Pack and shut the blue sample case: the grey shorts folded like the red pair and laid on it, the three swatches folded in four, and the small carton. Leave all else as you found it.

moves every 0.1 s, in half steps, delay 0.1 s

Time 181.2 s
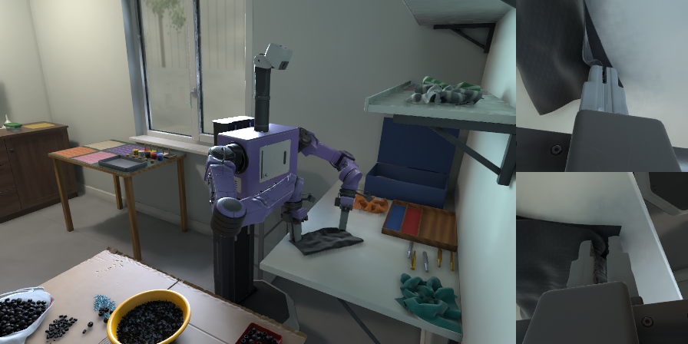C519 R540661510511599495434511574014e481605447 L591660529486594469524534591002e614617629

R488502501 L507502509
R486502502501500502500 L507502509502500499500
R481502505505500509500e494504500 L508500514509500495500e510482497
R475500509509500516500e498502501 L511500524518500491500
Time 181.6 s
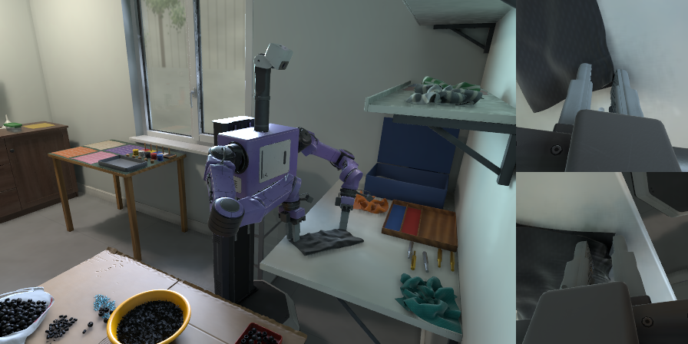C519 R538661510511599495434511574022e480605447 L592661531486594469524533591022e614616630

R470500512511500524500 L514500529524500489500
R471498514511500524504 L514498529524500489504
R477484513507500517500 L510484522517500493500
R486466508505500509506 L507466517509500495504
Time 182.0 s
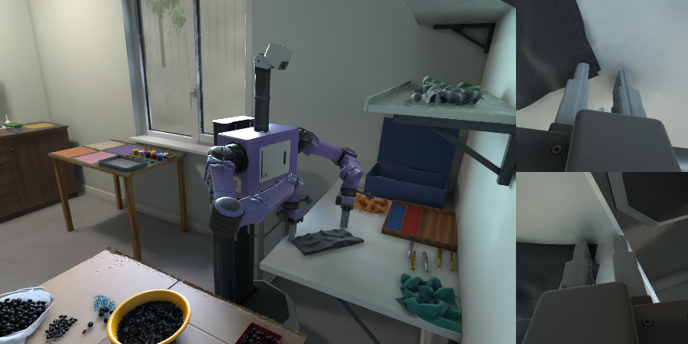C519 R533661512498600501434498575027e480605447 L594661536492598482525520595026e616613628

R489454505 L503452512
R492452502500502500500 L506448507502498499511
R500462494500514500500e499476496 L514448492504488501500
R508474483498528499500e493480496 L523448479508474500511
